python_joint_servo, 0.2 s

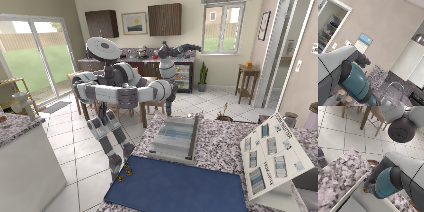R joints 118 7 -100 99 105 -64 -35, 527 223 84, 16 -26 -95, -51 81 -30, 0, tips 23 54 152, 33 60 154, 8 64 154. L joints 73 33 8 135 17 -95 83, 654 373 563, 90 -35 -24, -42 -85 -33, 119, tips 21 14 152, 30 -130 154, 6 -130 154. Torso joints 479. Base. Camera 1141 -798 731, -52 74 -44, 83 56 -5
right.servo_j([2.068, 0.128, -1.740, 1.723, 1.839, -1.121, -0.610])
right.gripper.move(0.000)
right.move_thumb(0.023, 0.054, 0.152)
right.move_index(0.033, 0.060, 0.154)
right.move_middle(0.008, 0.064, 0.154)
left.servo_j([1.266, 0.580, 0.139, 2.350, 0.304, -1.665, 1.446])
left.gripper.move(0.119)
left.move_thumb(0.021, 0.014, 0.152)
left.move_index(0.030, -0.130, 0.154)
left.move_middle(0.006, -0.130, 0.154)
torso.move(0.479)
base.move(0.000, 0.000, 0.000)

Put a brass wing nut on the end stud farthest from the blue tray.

right.servo_j([2.070, 0.125, -1.743, 1.723, 1.835, -1.122, -0.606])
right.move_thumb(0.022, 0.057, 0.151)
right.move_index(0.033, 0.059, 0.153)
right.move_middle(0.009, 0.062, 0.153)
